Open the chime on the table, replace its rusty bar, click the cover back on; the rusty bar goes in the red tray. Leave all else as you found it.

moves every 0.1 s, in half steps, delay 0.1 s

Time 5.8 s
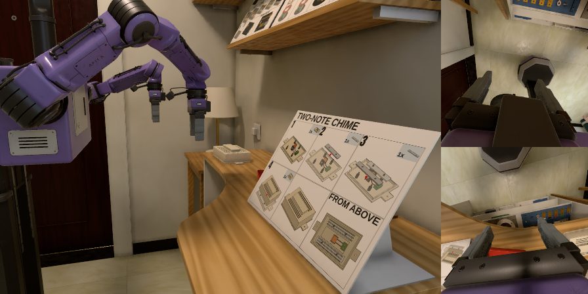C512 R479544507500600500475500597094e450464433 L428539588500600500525500403094e351509610

hold
B504500503
B514500510
B527500520
B540501530
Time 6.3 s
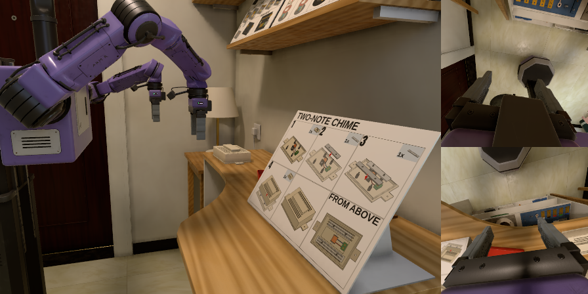C512 R483543511500600500473500596094e456464437 L429538590501600500527500404094e352509611

L506504505 B551502538
R503504505 B559502543
B564503545
B566503548
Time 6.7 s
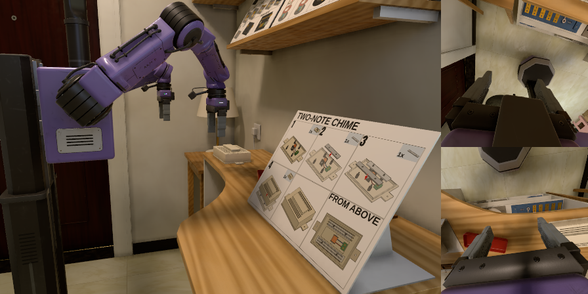C512 R501544533500600500462500592094e482464455 L437539605500600500538500408094e358510616

B564503546
B558502541
B549502535
B538501528
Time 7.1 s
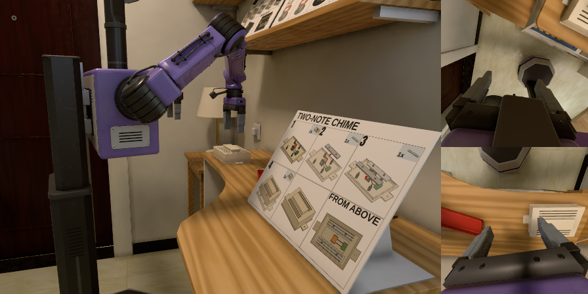C512 R516545558500600500450500587094e507464478 L444539622500600500550500413094e364510622

B526501518
R497496495 L497498495 B512500508
hold
hold
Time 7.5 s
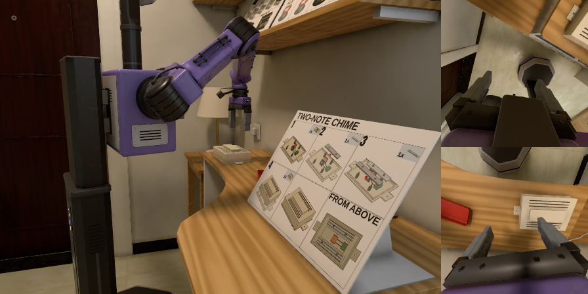C512 R519545565500600500448500585094e513464485 L446539626500600500553500415094e365510624

hold
hold
hold
R499504508500514500500 L514508500504512499494
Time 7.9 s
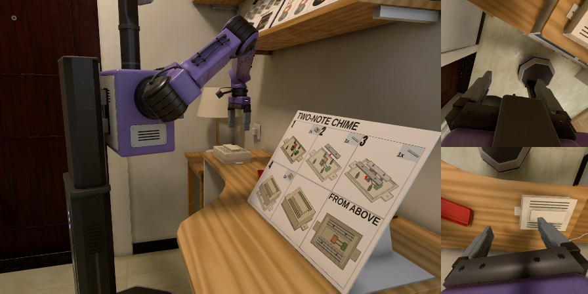C512 R519544564500600500448500585094e513464484 L446539626500600500552500415094e365510624

R494508516500528500495 L527516496509528496482
R492514530500548500500 L548528495517546493500
R492520540500562500496 L564536496523560491489
R490524549500572500500 L574544497527570490500
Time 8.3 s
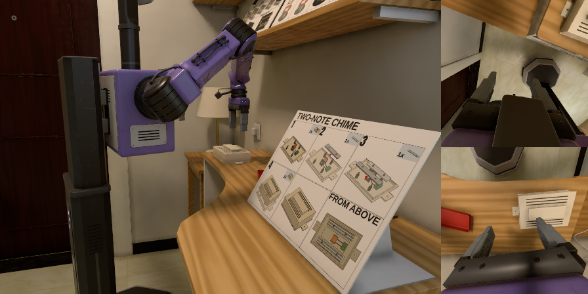C512 R518546568500600500467500595085e512466489 L452543625503600507534506406065e368505625

R489526550500576500497 L580546495529576489488
R489526550502578499500e475520552 L580546492528578487500e535472512
R489526550502580499496e473522551 L583544492530578486488
R489526550502580499500e472524550 L585544491530578486500
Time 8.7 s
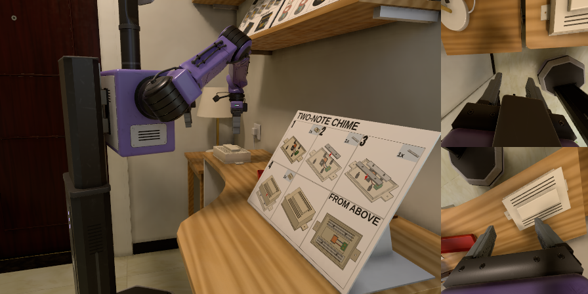C512 R516550576500600499511501599078e508470497 L464550624514597519494520402041e374499627

R487526551502580499496e473530549 L583544490530578486488
R489526550500578500500e473534549 L585544489528580487500
R489526550503578500497 L584544487528580487489
R487526551503578500500e484546543 L584544487530578486500
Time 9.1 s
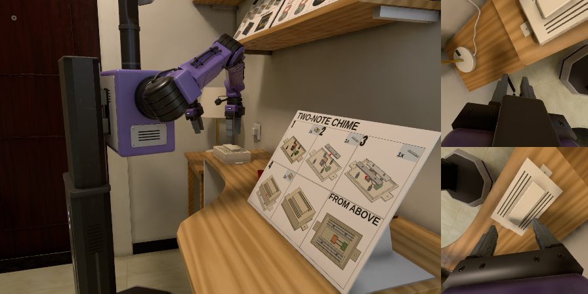C512 R514555585500600499553501585071e503475506 L478558623530592525455537418018e381496629

R487526551502580499497e491556539 L584544487530578486482
R487526551500578500500e492566537 L583544485530576486500
R490526549500576500500e489568537 L580542485528574487500
R493522542502566499500e488558531 L568536486525566490500
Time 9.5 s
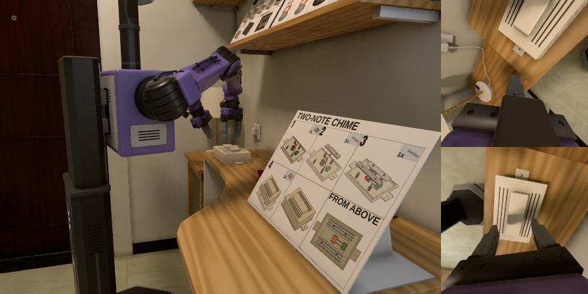C512 R512559593500600499584501554068e502485512 L492565621546586523429551451000e389495630

R493518532502552499500e489546523 L555528488519554492500
R495510521502532499500 L534518493513534494500
R497504510500516500497 L518508494
hold
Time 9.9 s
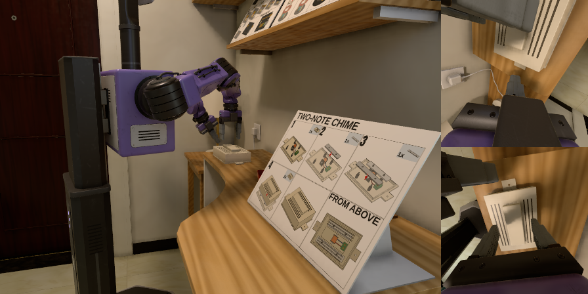C512 R511561597500600500595500532067e500491515 L499569620554582519422557473000e393496631

hold
hold
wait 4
R500516497502500499500 L513516501
R499532496 L526534499500502500500
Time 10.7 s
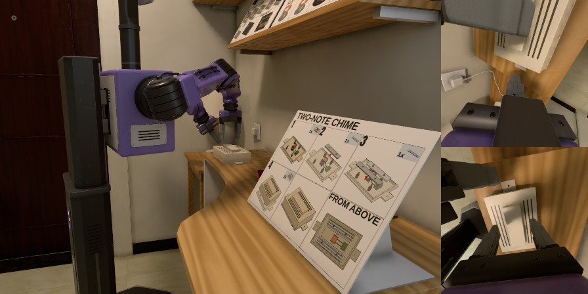C512 R511561597500600500595500532065e500491516 L499569619554582519422557474000e393496631

R499548496 L535550497
R500550497 L537552496
R500544500e508530501 L527546490
R498532501e508528501 L516538488
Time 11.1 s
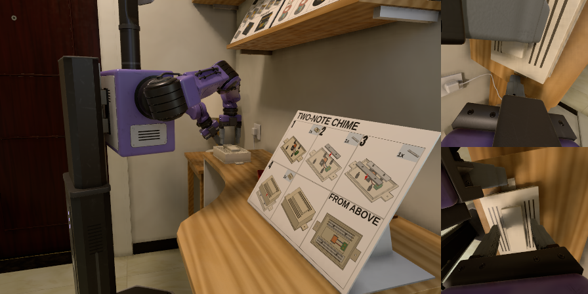C512 R511568597500600500595500532065e501495515 L504576619554582518422557474000e402496631

R500518500 L507532490
L503526493
L500518497
hold
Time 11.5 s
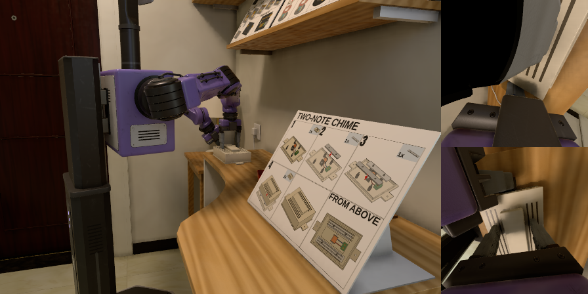C512 R511571597500600500595500532065e502497515 L506580618555581518423558475000e405497631

L499520498
R503502500500502500460 L499520498498500504500
R503502500500502500460
R503502500500500500460
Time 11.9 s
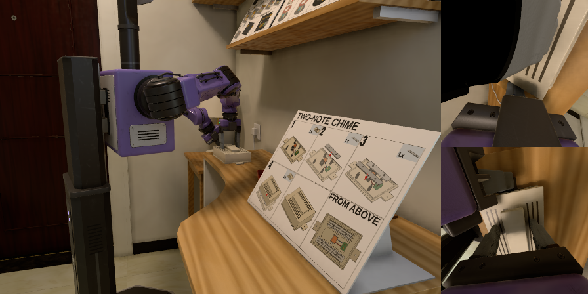C512 R511571597501600501595499531048e502497515 L506580618556581519423559475000e405497631

R501502502498500501460
R501500502498500501490
R501500502498500501490
R501502502500500500490
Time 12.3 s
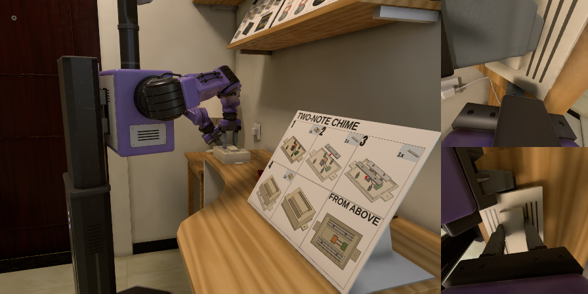C512 R511571597501600500595499531042e502497515 L506580618556581518423559475000e405497631

hold
hold
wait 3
R503494498
R504488495
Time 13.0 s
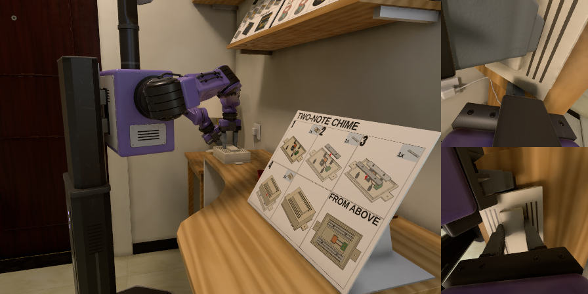C512 R511571596501600501595499531042e502497515 L506580618556581518423559475000e405497631

R506480491
R505482489
R506486491
R505492497
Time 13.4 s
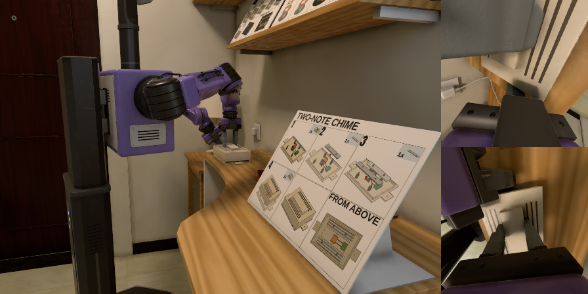C512 R511568595501600501595499531042e504494513 L506580618556581518423559475000e405497631

R503498500
hold
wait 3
R505502504
R507502503
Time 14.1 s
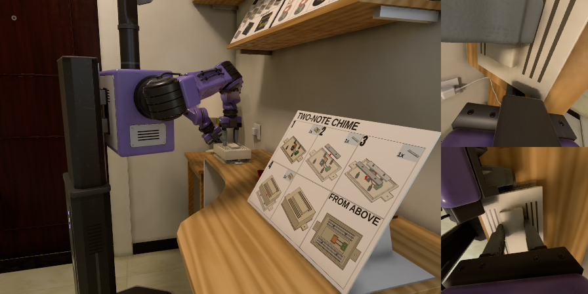C512 R511568595501600501595499531042e504493513 L506580618556581518423559475000e405497631

hold
R504502502
hold
hold
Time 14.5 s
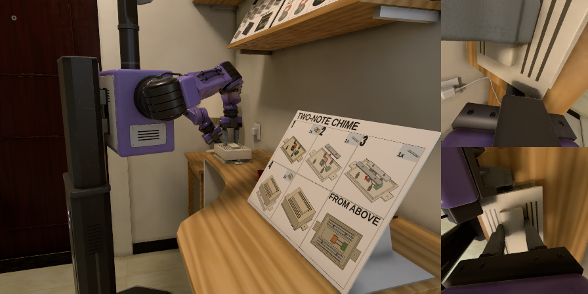C512 R512568595501600501595499531042e504494513 L506580618556581518423559475000e405497631

L496502505
R501498502 L493484510
R501478504 L487468519497500507500
R497452502 L481452526497500510500e467484499
R491426484 L475448527496500512500
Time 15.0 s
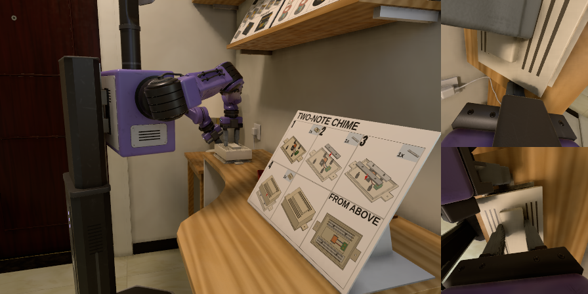C512 R513567596500600500595499531042e504493513 L505578620554582518422557474000e402495631

R488414459 L473450527496500512500
R484428423 L474452526496500512500
R481448391 L476454522496500515500
R478468369e555414387 L485456506492500523500
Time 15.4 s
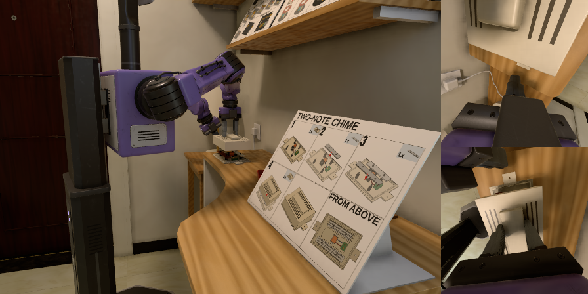C512 R510555589501600501595499531042e509480503 L501569624548586516418551473000e396493631

R476476360e549424382 L496462483490500531518
R477480357e539436382 L516478447487500541500
R478486356e533448381 L534494417485500548517
R478490356e526458378 L548508395484500550500
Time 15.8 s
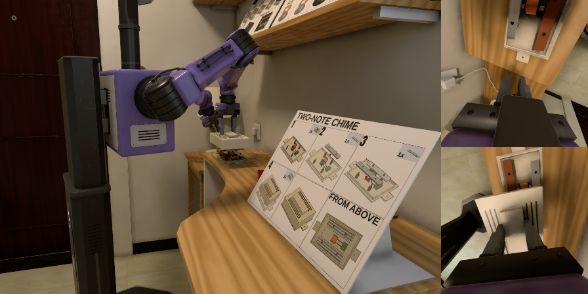C512 R507550567501600501595498531042e517468484 L500564621532594511411534471029e407486628

R478494356e520466380 L552510387483500549505
R478496359e515474379 L545510397486500542500
R477498364e510480383 L536508416489500533500
R478500383e503488397 L522506448492500520500
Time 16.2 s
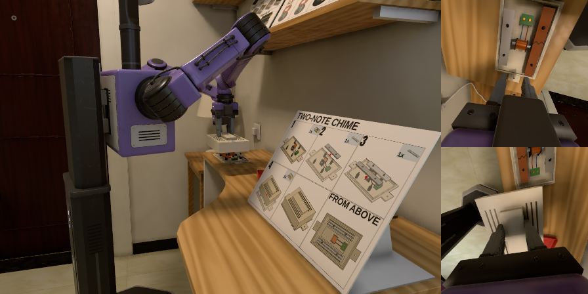C512 R504549544501600501595499531042e520463464 L508566604506600502405506469034e430482620

R483500407e500492417
R488502442e498498450
R494500470e499498474 L500500500
R497500490498500501500
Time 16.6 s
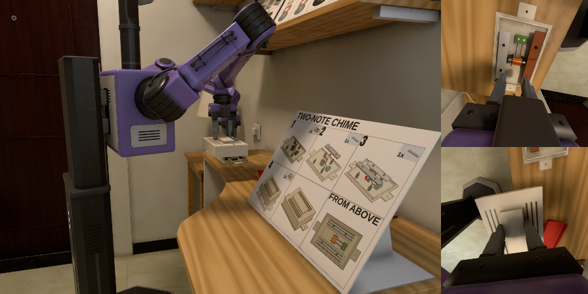C512 R501549529501600501595499531042e520463453 L510566599500600500405499469034e434482618

hold
hold
hold
hold
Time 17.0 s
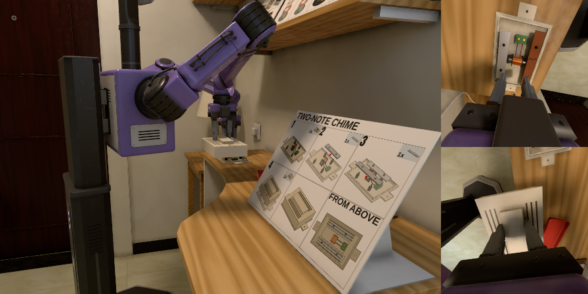C512 R501549528500600501595500531042e520463453 L510566599500600500405500469034e434482618

hold
R497498500
R496498498
hold
R499498498
hold
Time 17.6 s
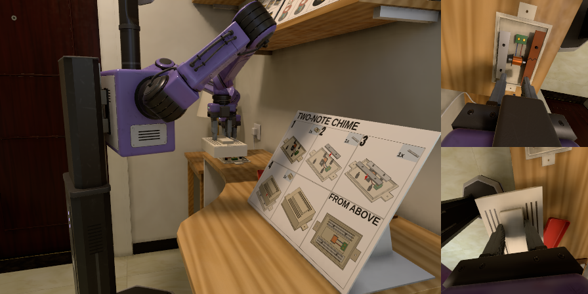C512 R501549528500600501595500531042e520462453 L510566599500600500405500469034e434482618

hold
Le497512507
L499500498e494530516
Le490550524
Le490560527
